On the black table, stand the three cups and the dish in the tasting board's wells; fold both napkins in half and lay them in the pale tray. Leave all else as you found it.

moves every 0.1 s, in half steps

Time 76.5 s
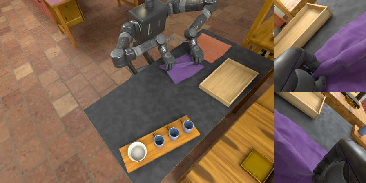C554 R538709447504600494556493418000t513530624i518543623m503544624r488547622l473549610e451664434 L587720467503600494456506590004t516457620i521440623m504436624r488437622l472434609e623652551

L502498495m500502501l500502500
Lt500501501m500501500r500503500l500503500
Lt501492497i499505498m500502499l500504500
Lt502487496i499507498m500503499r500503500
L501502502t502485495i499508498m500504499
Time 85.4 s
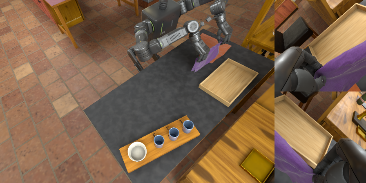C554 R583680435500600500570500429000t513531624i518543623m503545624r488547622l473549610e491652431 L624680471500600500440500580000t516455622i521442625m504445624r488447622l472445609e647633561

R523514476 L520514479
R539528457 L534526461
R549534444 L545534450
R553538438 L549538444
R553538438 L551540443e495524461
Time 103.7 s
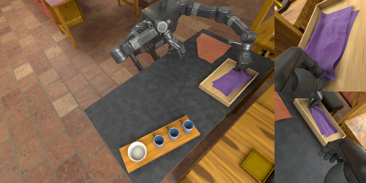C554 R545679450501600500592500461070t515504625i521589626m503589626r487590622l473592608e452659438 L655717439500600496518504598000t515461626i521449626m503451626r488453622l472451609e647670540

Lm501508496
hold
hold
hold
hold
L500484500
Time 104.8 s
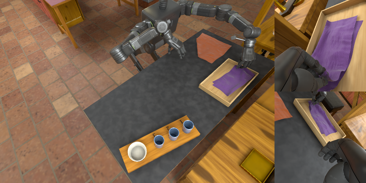C554 R545679451500600500592500461070t515504625i521589626m503589626r487590622l473592608e452659438 L655707437499600497519503598000t517458625i525449626m503454626r488453622l472451609e645665538

L502474499
hold
hold
hold
R515502494500502500500t500502500i500498500m501497500r500498500l500497501
R533508485499504498500t500507500i500493500m501492500r500492500l500492501e522492489
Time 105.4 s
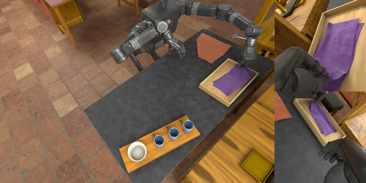C554 R546679450501600500592499461070t515504625i521589626m504588626r487590622l473591609e453659438 L656705437499600497519503598000t517458625i525449626m503454626r488453622l472451609e645663537

R559518470497508497500t500511500i500489500m500489500r500489500l500489501e546494480
R579524460496510495500t500510500i500490500m500495500r500490500l500496500
R593530453495512493500t500503500i500495500m500496500r500495500l500497499
R598532449494512491500t500503500i500498500
R602532447494512491500t500501500i500498500l500498500
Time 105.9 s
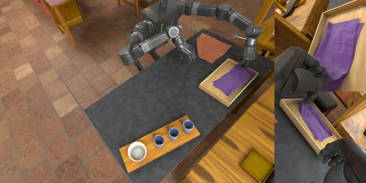C554 R565685440504600497588495453049t515514625i521578626m504579626r487578622l473581609e467659432 L656705437499600497519503598000t517458625i525449626m503454626r488453622l472451609e645663537

R604532446494514491500t501508499i500495499m500497499
R602534447493514492500t500501500i500499500m500499500
R601534445493514492500i500502500
R603534445494514491500i500503500m500501500
R603532445494514491500
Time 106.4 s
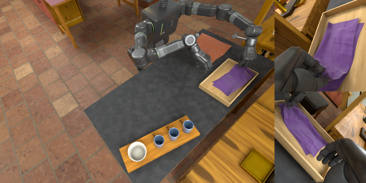C554 R587693428509599493583489445045t515517625i521577625m504577626r487578622l473580609e488663429 L656705437499600497519503598000t517458625i525449626m503454626r488453622l472451609e645663537

R601532445494512491500
R601532445493512492500
R591532452493512492500
R578534458494512491500
R556536472
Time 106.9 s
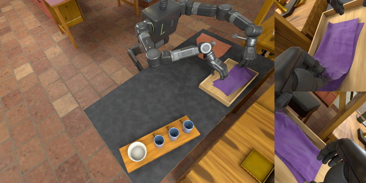C554 R613702415514598488576481437046t515516625i521577625m504578625r487578622l473580609e508668431 L656705437499600497519503598000t517458625i525449626m503454626r488453622l472451609e645663537

R534538482498506494500
R512540493
R503540497
R499542498
R498540501
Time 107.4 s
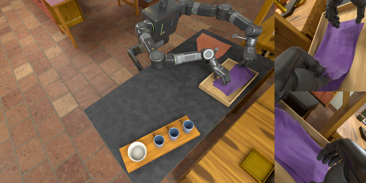C554 R618712412516598487574479436046t515516625i521577625m504578625r487578622l473580609e512673432 L656705437499600497519503598000t517458625i525449626m503454626r488453622l472451609e645663537

R498528501
R496514500
R490506495
R486506492
R480506487
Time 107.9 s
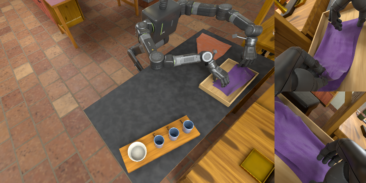C554 R617715412516598487574479436045t516517624i521577625m504578625r487578622l473580609e511675432 L656705437499600497519503598000t517458625i525449626m503454626r488453622l472451609e645663537

R472506483
R466504479
R466504479t498496500
R474504482t497496500
R480502488t497495500
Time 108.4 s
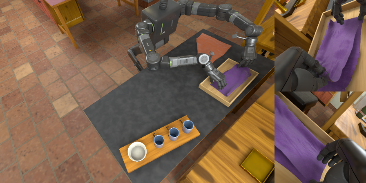C554 R611715407516598487574479436044t516518624i521577625m504578625r487578622l473580609e505675431 L656705437499600497519503598000t517458625i525449626m503454626r488453622l472451609e645663537

R488498496
R489488500t497495500
R488466507
R484438513t499498500
R479414519t501501500
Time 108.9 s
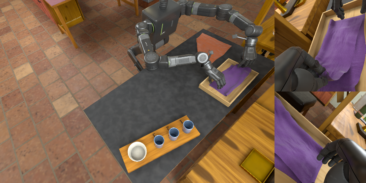C554 R608710407516598487574479436049t513514624i521577625m504578625r487578622l473580609e503672430 L656705437499600497519503598000t517458625i525449626m503454626r488453622l472451609e645663537

R478406520t502502500
R481422516
R486444514t501502500
R492470507
hold
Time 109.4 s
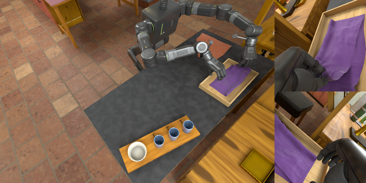C554 R604695410516598486574479436047t515516624i521577625m504578625r487578622l473580609e500665430 L656705437499600497519503598000t517458625i525449626m503454626r488453622l472451609e645663537

hold
hold
L498502512496498501500
L496510523494498502500
L496518534490500502500
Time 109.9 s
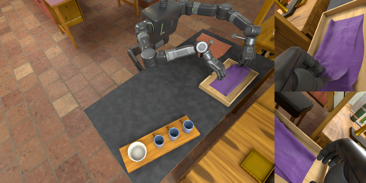C554 R604694410516598487574479436046t515516624i521577625m504578625r487578622l473580609e500665430 L656706438499600495518505598000t517458625i525449626m503454626r488453622l472451609e647664540

L496522534490500502500
L496522529490500502500
L496522523491500504500
L497524519493500503500
L498526516492500501500
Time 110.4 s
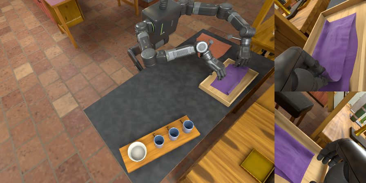C554 R604694410516598486574479436046t515516624i521577625m504578625r487578622l473580609e500665430 L655713445497599487518514597000t517458625i525449626m503454626r488453622l472451609e652669551

L496524512494500500500
L498520512494500500500
L498512507496500501500
L498512505
hold
hold
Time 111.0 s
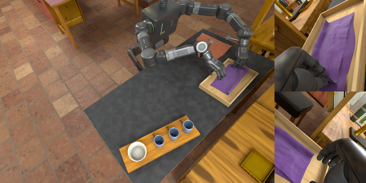C554 R604694410516598486574479436046t515516624i521577625m504578625r487578622l473580609e500665430 L654715446497598482518518597000t517458625i525449626m503454625r488453622l471450609e653672554

Ll501501500
hold
hold
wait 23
L500510504
L494504507
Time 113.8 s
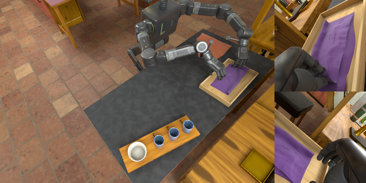C554 R604694410516598486574479436046t515516624i521577625m504578625r487578622l473580609e500665430 L654715446497598482518518597000t517458625i525449626m503454625r488453622l471451610e653672554

L489496511501500502500
L484496515
L482496515m501505497
L487496511t500486494i496508497m501499498r499496500l500495500
Lt499502498i497496499m500489500r500491500l499489501
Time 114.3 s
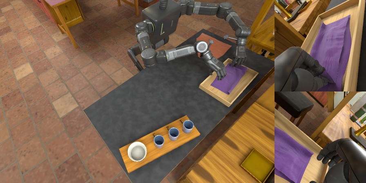C554 R604694410516598486574479436046t515516624i521577625m504578625r487578622l473580609e500665430 L652714448497598482518518597000t517458625i524449626m504453625r488452622l472450609e654671557

Lt499513500i498485501m500485501r499479502l500484500
Lt499516500i499485499m500482500r500484501
Lt500514501i498487499m500488500r500490499l501494499
Lt500506500i499496499m500494499l501494499
Lt500501500m500499500
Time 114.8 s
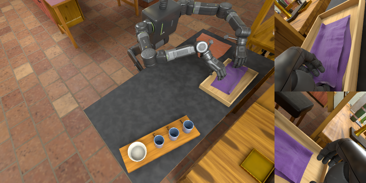C554 R604694410516598486574479436046t515516624i521577625m504578625r487578622l473580609e500665430 L652714448496598483518518597026t515473624i521433625m504433625r487433622l472433609e654671557

hold
Ll500499500
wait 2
L498494501t500503500i500497500m500497500r500497500l500497500
L498486501t500505500i500495500m500495500r500495500l500495500e499488498
R497498503t500497500i500503500m500503500r500503500l500503500 L498474501
R485494510501498502500t500491500i500509500m500509500r500508500l500508500 L499460503
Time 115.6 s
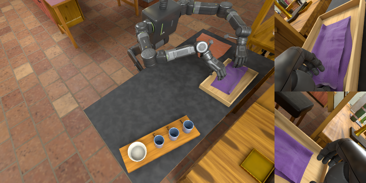C554 R604694410516598486574479436046t515516624i521577625m504578625r487578622l473580609e500665430 L652713448496598482518518597031t515476624i521430625m504430625r487430621l472427609e654669557

R469490521501496504500t500488500i500511500m500511500r500511500l501508500e476488499 L497450503
R447482536502492506500t500491500 L494444507
R429478549504488505500i500504500l500503499 L488446513502496499500t500503500i500497500m500497500r500497500l500497500
R414474560505486507500l499503499 L482452524504488500500t500509500i500492500m500492500r500491500l501493500
R407474564506486509500 L475454536507476502500t500513500i500488500m500488500r500487500l500488500
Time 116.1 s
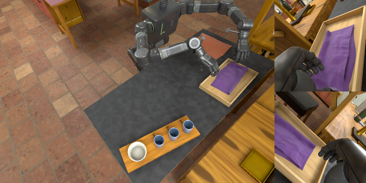C554 R591691419513599489579483440069t515505624i521589625m504589625r487589622l473589609e488662429 L650701450497599484515517597040t515480624i521425625m504425625r487425622l473423609e654663559

R404472568506484509500 L468456549512468502500r500490500l500490500
R406472567506484509500 L461456558514464503500
R404472568506484509500 L457454564516462502500e499444535
R404472568506486510500 L455454565514460503500e495442532
R404472568506486510500 L455456565514460503500
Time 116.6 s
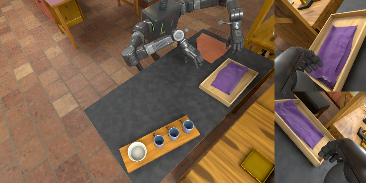C554 R568685435507600494586491450070t515504624i521589625m504589625r487590622l472590609e469660432 L641690464499600493486507599060t515491624i521416625m504416625r487415622l472413609e655651568

R408470566506486510500 L456456563515462505500
R412474565507486508500 L457458564517462504500
R419476557507486508500 L456456563515462505500
R436482545505488507500 L458458562514464503500
R457484532502492506500 L460460557514466503500e484456504
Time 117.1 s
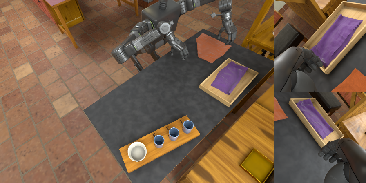C554 R548680448501600499591498460070t515504624i521589625m504589625r487590622l472590609e454659437 L630681479496600504455495589060t515491624i521416625m504416625r487415622l472413609e652641572

R479492519 L470470544512474502500e485462500
L479480530507482502500
L491490516
L497494508503498501500
hold
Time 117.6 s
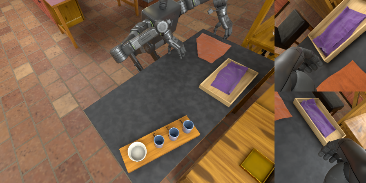C554 R545679451500600499592500461070t515504624i521589625m504589625r487590622l472590609e452658438 L626676486494600508444490582060t515491624i521416625m504416625r487415622l472413609e650635573

hold
hold
R512500493t500507500i500494500m500494500r500495500l500495500 Lt500493500i500505500m500505500r500505500l500506500
R531506481499504498500t500512500i500488500m500489500r500489500l500489500e517496489
R556514463499506496500t500505500i500498500m500499500r500494500l500495500 Li500505500m500505500r500505500l500505500
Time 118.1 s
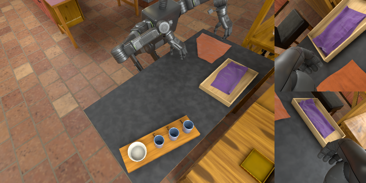C554 R549680448500600500591499460054t515512624i521581625m504582625r487582622l473582611e454658437 L626676486494599509444489582050t515485624i521420625m504420625r487419622l472419609e650635573

R577520450496508495500t501511500i500495500m500498500r500494500l500496499 Li500501500m500501500r500503500l500502500
R591524443495510493500t500502500i500497500m500496500l500503499 Lt501491499i500504500m500502500
R598528438495512493500t500503500i500497500m500498500r500497500l500498500 Lt500499500i500501500m500501500
R598528438495512493500t500510498i500493499m500495499 Lt500493500i500505500m500503500r500501500
R600528437495512493500t500499500i500499500m500499500 Lt499504500i500499500m500501500
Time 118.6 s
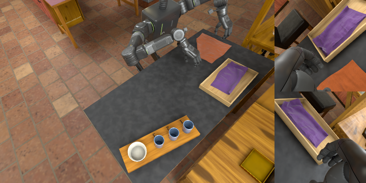C554 R571686434504600497588494452042t515521624i521576625m504579625r487579622l473581609e471660431 L626676486494599509444489582041t515479624i521424625m504423625r487422622l472420609e650636572

R599528435494512491500t500506500i500496500m500497500e580508486 Li500499500
R599528435494512491500t500495501i500502501 Lt500505500
R599526435494512491500i500501500m500499500
R599528435495510493500
R599526435494510491500
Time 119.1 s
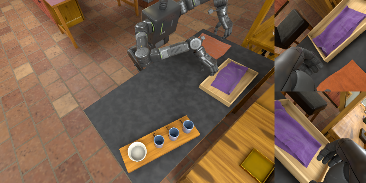C554 R596693418509599493583488445045t515517624i521577625m504577625r487578622l473580610e491662429 L626676486494599509444489582046t515484624i521423625m504423625r487422622l472420609e650635573

R599526435494512491500
R599528435494512491500
R599528435495512493500
R594528439495512493500
R586526445495510493500 L498498501
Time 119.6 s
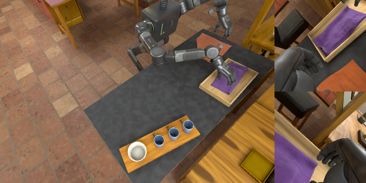C554 R618699404513599489577483438045t515517624i521577625m504577625r487578622l473580610e514666433 L626676486494599509444489582046t515484624i521423625m504423625r487422622l472420609e650635573

R563530458495508493500 L503502492497504499500
R541536473496506495500 L509508479496510500500
R518540486 L520516464493518498500
R508542493 L526520451491526499500
R501544497 L532526444490530497500e510530487
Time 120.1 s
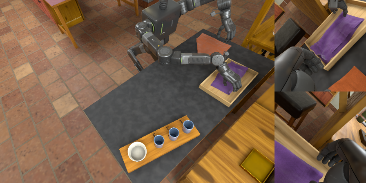C554 R628710397515598487574480436045t515517624i521577625m504577625r487578622l473580610e525670437 L631680478495600505455493589046t515484624i521423625m504423625r487422622l472420609e652639571

R500542500 L533526442488530496500e507530480
R498534501 L533528442488530496500e508532482
R496524500 L533526442488530496500e506532478
R493510498 L533526442488532496500
R490508495 L533528442488532496500
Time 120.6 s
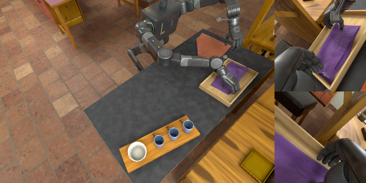C554 R628715397516598486574479436045t516518624i521577625m504577625r487578622l473580610e525674438 L640687464499600497480503598046t515484624i521423625m504423625r487422622l472420609e653646566

R483506490t499499500 L535530441488530498500
R476506482 L534528439488530498500
R467506476t498497500 L533526442488530498500
R467506476t497497500 L530524445488528496500
R474504484t497496500 L524518458490522497500
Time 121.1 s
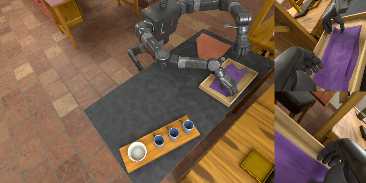C554 R623715393516598487574480436043t517519624i521577625m504577625r487578622l473580610e521674436 L648694450498599488504512599046t515484624i521423625m504423625r487422622l472420609e653656558

R484500493 L516512470493516498500
R488490503t496495501 L507504484
R484476508t497495501 L502500495497504499500
R471446518
R461420526t501501500
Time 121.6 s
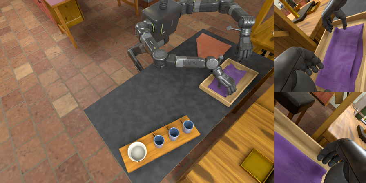C554 R619709395515598486574480436049t513514625i521577625m504577625r487578622l473580610e516672434 L650695446498599486510514599046t515484624i521423625m504423625r487422622l472420609e653660554

R456406530t502502500
R456408530
R463426525t501502500
R475448518
R487474510
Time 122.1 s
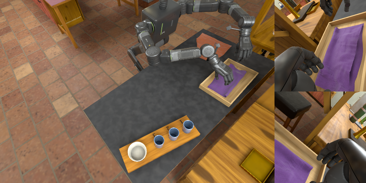C554 R610692400516598486574479436046t515516625i521577625m504577625r487578622l473580610e507663431 L650695447498599486509514599046t515484624i521423625m504423625r487422622l472420609e653660555

L498498501
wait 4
L496496501
hold
hold
hold
R487494511500498500500t500497500i500503500m500503500r500502500l500502500 L495494509502496499500t500503500i500497500m500497500r500497500l500497500
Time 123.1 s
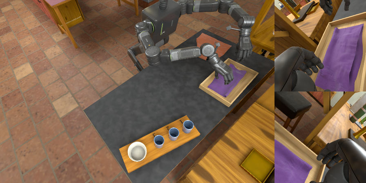C554 R610692400515598487574480436046t515516625i521577625m504577625r487578622l473580610e506663431 L650695446498599486509514599046t515484624i521423625m504423625r487422622l472420609e653659554

R473492524501496502500t500492500i500508500m500508500r500508500l500507500 L490490517503492501500t500505500i500495500m500495500r500495500l500496500e502482510
R448486542501492504500t500488500i500512500m500512500r500511500l500509500 L481482529504486500500
R429482556504490505500 L474478538507482502500l500498500
R416480565505488507500m500505500 L467474547509476501500
R411480569505488507500l500502499 L466472554510472503500
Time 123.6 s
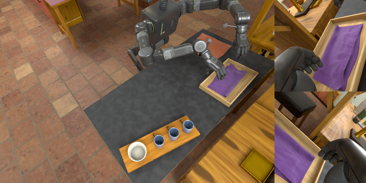C554 R598689410513598489578483440069t515505625i521589625m504589625r487589622l472589609e494661429 L645692453499600490497510599056t515488624i521418625m504418625r487417622l472416609e653654560

R410480572506488509500 L464470557510470503500
R409480574506488509500 L465470559512470502500
R409480574506486509500l501499500 L465470559512470502500
R408480573506486509500 L465470559512470502500e493462520
R408478573506486509500 L465470559512470504500e491458521
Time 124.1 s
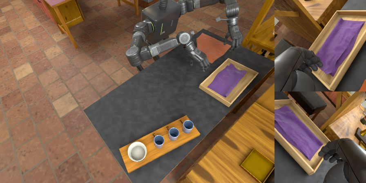C554 R578685425509599493584489447070t515504625i521589625m504589625r487590622l473590608e475660430 L638686466499600497475502597056t515488624i521418625m504418625r487417622l472415609e653646567

R409480574506486509500 L463470560512470504500
R409480574507488508500 L463470558510472505500
R411480574507488508500 L466472556510472503500
R416480570506488509500 L470472550510474503500
R423482562505488507500 L474476544509478501500
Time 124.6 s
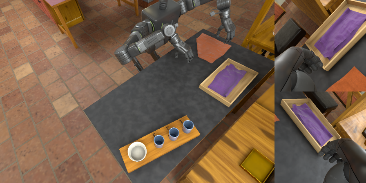C554 R556681442504600498590496456071t515504625i521589625m504589625r487590622l473589609e459659435 L629679480496600505452494588056t515488624i521418625m504418625r487417622l472415609e651638572

R442486549505490507500 L481482533507484502500
R459490533e470492516 L485488523504490500500
R479492519 L494494511
R492496507501498502500
R500498504
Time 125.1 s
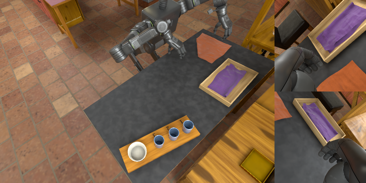C554 R545679450500600500592499460071t515504625i521589625m504589625r487590622l473589609e452658439 L626676485494599508444490582056t515488624i521418625m504418625r487417622l472415609e650635572

R501498502
hold
hold
B499501501
B493507511
